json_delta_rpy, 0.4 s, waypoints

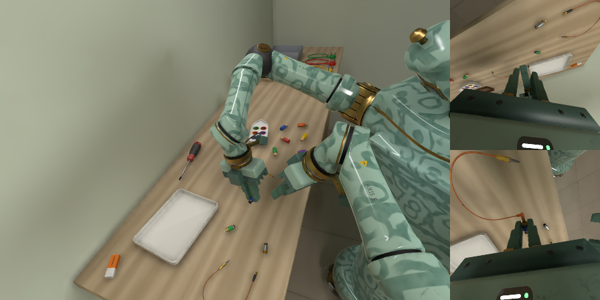R 506 -210 95, -14 16 -98, -52 83 21, 12. L 463 -135 160, 37 -44 -82, 93 22 30, 24. Camera 692 239 634, -22 -76 -61, -92 36 -13

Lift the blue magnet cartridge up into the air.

{"right": {"position": {"x": 7.2, "y": -24.0, "z": 9.0}, "rotation": {"roll": 2.7, "pitch": 6.0, "yaw": -8.3}, "grip": 0.00}, "left": {"position": {"x": -1.8, "y": -47.6, "z": -8.0}, "rotation": {"roll": 7.2, "pitch": -21.2, "yaw": -22.9}}}
